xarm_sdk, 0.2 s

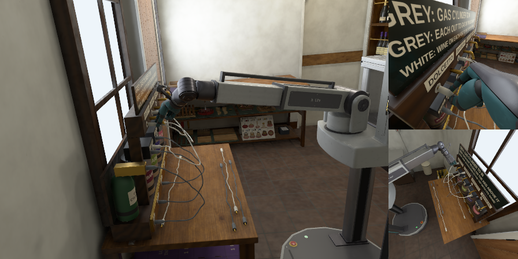R 878 94 428, 61 4 -79, 7 -100 0, 0, tips 5 39 122, 16 59 122, 6 36 80, -8 30 72, -17 31 64. Base. Camera 710 1225 798, 1 -94 -34, -100 2 -8
arm.set_servo_cartesian([878.4, 94.4, 428.4, 179.8, -37.6, 4.1])
arm.set_gripper_position(0)
arm.move_thumb(5.5, 39.3, 122.0)
arm.move_index(16.2, 59.3, 121.7)
arm.move_middle(6.1, 36.0, 80.2)
arm.move_ring(-7.9, 29.8, 71.7)
arm.move_little(-16.8, 30.8, 63.6)
base.move(0.0, 0.0, 0.0)

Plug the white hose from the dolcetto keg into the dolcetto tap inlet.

arm.set_servo_cartesian([886.9, 95.0, 427.6, 179.8, -38.1, 4.4])
arm.set_gripper_position(4)
arm.move_thumb(15.9, 58.8, 115.5)
arm.move_index(18.2, 45.2, 117.7)
arm.move_middle(6.1, 34.2, 79.6)
arm.move_ring(-8.1, 29.7, 70.6)
arm.move_little(-16.3, 31.1, 64.7)
base.move(-0.1, 0.0, 0.0)
